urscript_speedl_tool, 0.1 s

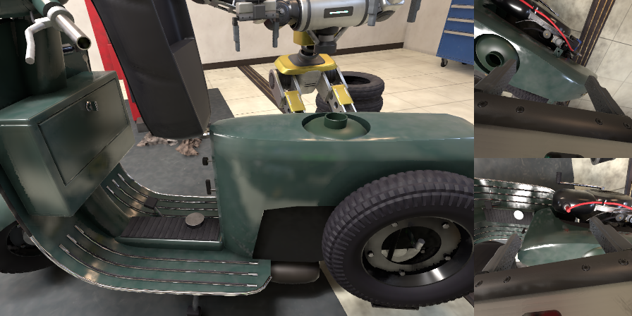R 52 161 954, 0 100 0, 98 0 22, 110. L 412 100 857, 0 100 0, 98 0 22, 110. Camera 982, -3 51 86, 100 6 0

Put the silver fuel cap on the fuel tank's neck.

speedl(in_tool([0.000, 0.000, 0.000, 0.00, 0.00, 0.00]), a=5) # right
rq_move(0) # right
speedl(in_tool([0.000, 0.001, 0.000, -0.01, 0.00, 0.00]), a=5) # left
rq_move(0) # left
